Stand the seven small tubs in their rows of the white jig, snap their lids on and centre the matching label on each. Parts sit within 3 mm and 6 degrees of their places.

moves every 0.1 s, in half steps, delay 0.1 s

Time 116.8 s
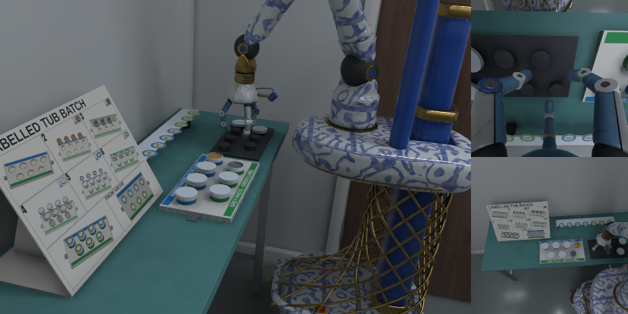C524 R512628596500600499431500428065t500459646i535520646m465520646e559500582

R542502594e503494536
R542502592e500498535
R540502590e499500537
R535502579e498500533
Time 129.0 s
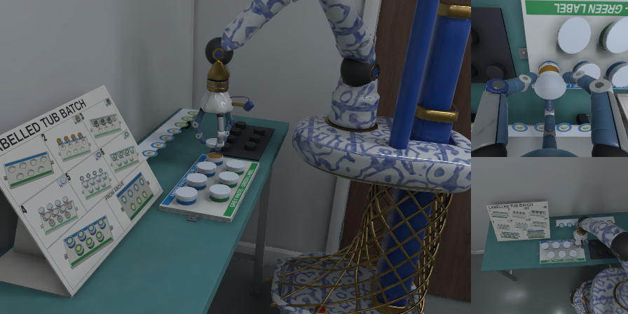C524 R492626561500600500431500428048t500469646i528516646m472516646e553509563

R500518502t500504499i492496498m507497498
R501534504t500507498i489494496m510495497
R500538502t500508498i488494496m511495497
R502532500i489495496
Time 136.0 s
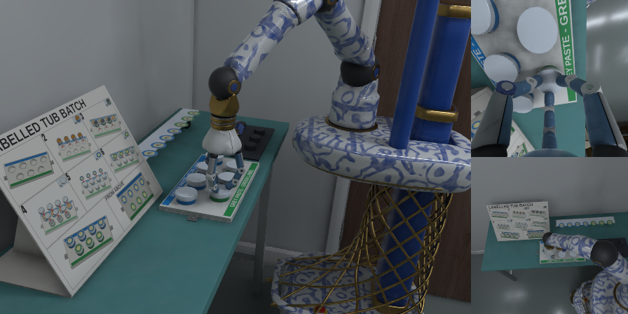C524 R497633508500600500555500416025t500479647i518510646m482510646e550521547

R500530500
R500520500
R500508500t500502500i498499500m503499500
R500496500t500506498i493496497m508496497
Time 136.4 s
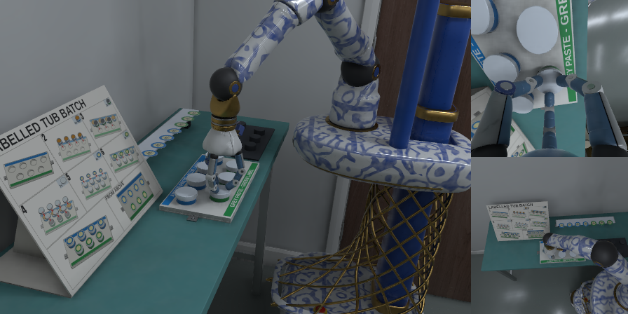C524 R497634509499600500555501416026t500479646i518510646m482510646e550521547

R500486500t500510496i488493494m512493494
R479480496500492500500t500498501i502501501m497501501
R440488485500480500500
R414498478500472500500
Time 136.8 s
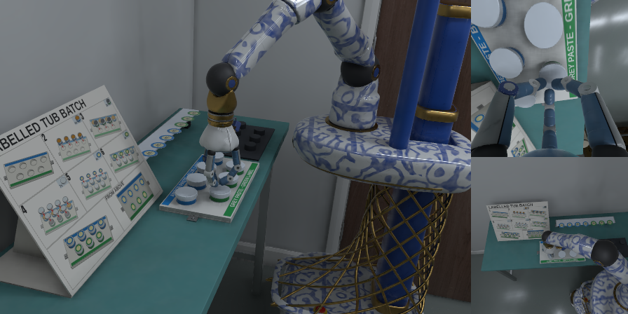C524 R494631507500600500559500419015t500483645i513507644m487507644e549521548

R410500476498470500500
R435502482498476500500
R470508491
R494518499
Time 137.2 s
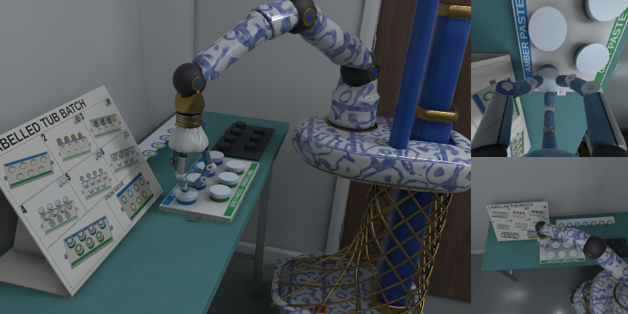C524 R478631503501600500573500432025t500479647i518510646m482510646e538534547

R500532500
R500530500
R500526500
R500518500i500500501m500500501e502508491
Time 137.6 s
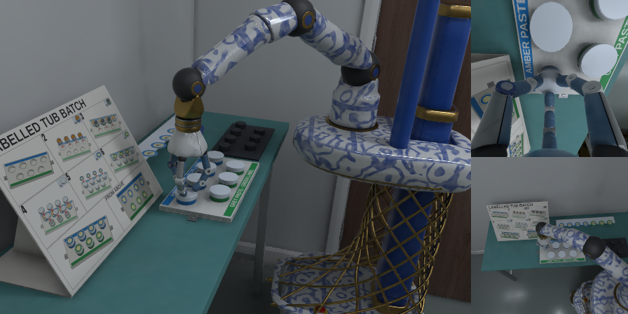C524 R478634503499600500573500432025t500480646i518511646m482511646e537536547

R500504500t500501500i499499500m502499500
R502492500t500505499i494496498m506496498
R500484500t500508497i490495496m510494496
R506480521500492500500t500498501i502501501m498501501
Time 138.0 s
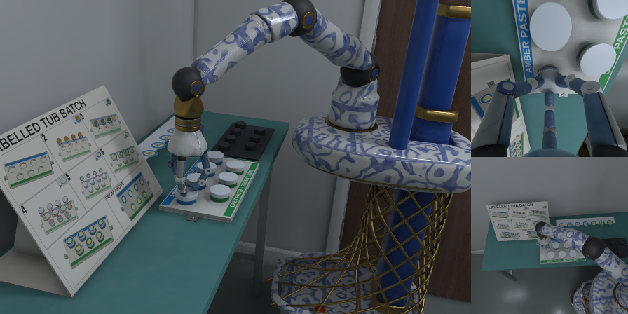C524 R478633503500600500573500432018t500483646i515509645m485509645e538535546

R514490561500478500500
R520498584500470500500t500494502
R521502588500468500500
R517504566502476500500
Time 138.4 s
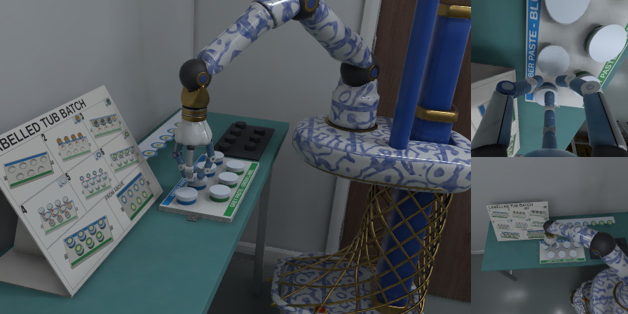C524 R481631516500600499584500445025t500479647i518510646m483510646e540527553

R508508531
R501518506
R498532500
R500532500
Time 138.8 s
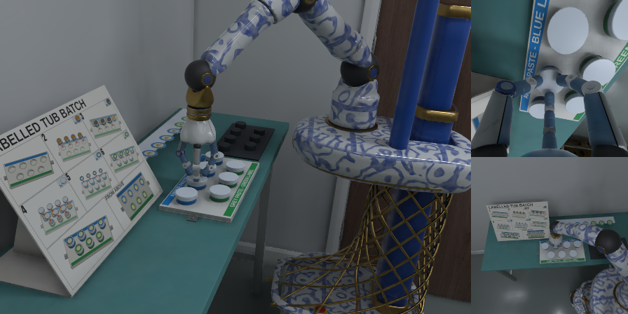C524 R482633523499600500588500452026t500479646i519511646m482511646e540523558

R500530500500500498500
R500522500
R500508500t500504499i495497499m505496498
R500496500t500509497i489494496m511493495
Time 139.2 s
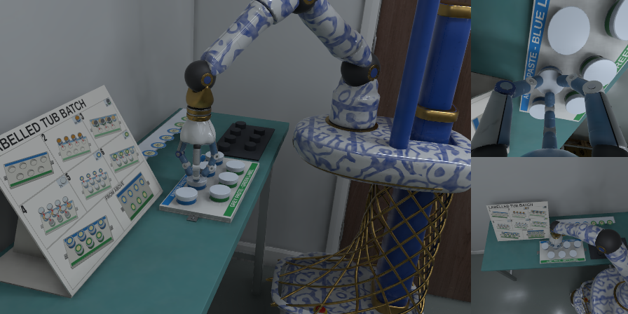C524 R482634523500600499588500452026t500479646i519511646m482511646e539523558

R502486500t500512495i486492493m514491493
R502482500t500496502i504502502m495503503
R500490500
Rm490506505
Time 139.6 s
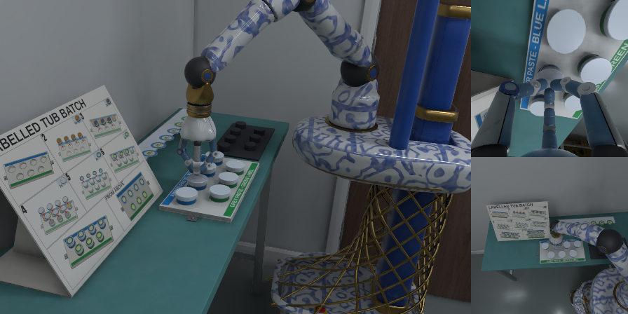C524 R482631523500600500588500452012t500485645i512507644m489506644e540522558

hold
Rt500499500
R506500521500492500500
R515498558500478500500e511472526
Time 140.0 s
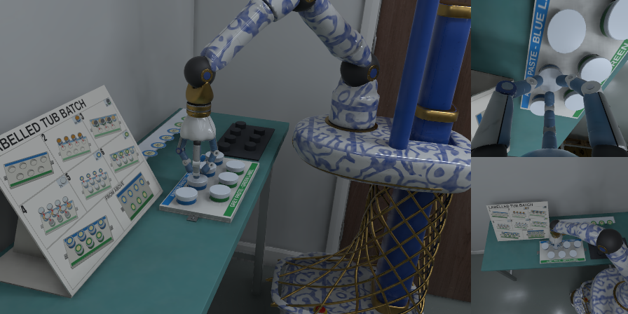C524 R482631523500600500588500453025t500479647i518510646m482510647e540522559

R522498583500472500500e514464540
R522498585500470500500
R517502566502476500500
R508506531502488500500
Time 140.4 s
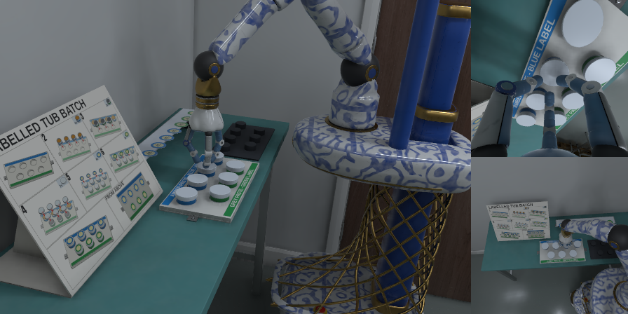C524 R487631540500600499596500472026t500479647i518510646m482510647e542515567

R503518504
R500534498
R500530500
R500528500
